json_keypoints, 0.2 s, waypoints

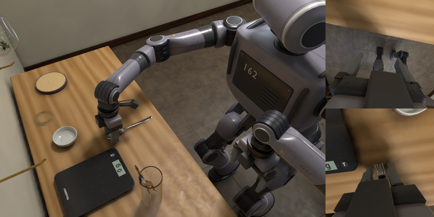R 610 -199 15, 9 0 -100, 5 -100 0, 43. L 345 194 120, 0 0 -100, 0 -100 0, 94. Camera 727 379 787, -33 -58 -75, -86 50 0
{"right": {"points": [599.0, -199.3, 134.5, 608.3, -167.6, 14.8, 611.5, -230.8, 15.1]}, "left": {"points": [344.7, 194.2, 239.7, 344.7, 137.2, 119.7, 344.6, 251.2, 119.7]}}

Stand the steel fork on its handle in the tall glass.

{"right": {"points": [599.1, -199.2, 134.6, 609.3, -187.4, 15.0, 610.5, -210.8, 15.1]}, "left": {"points": [344.6, 194.3, 239.7, 344.6, 137.3, 119.7, 344.5, 251.3, 119.7]}}
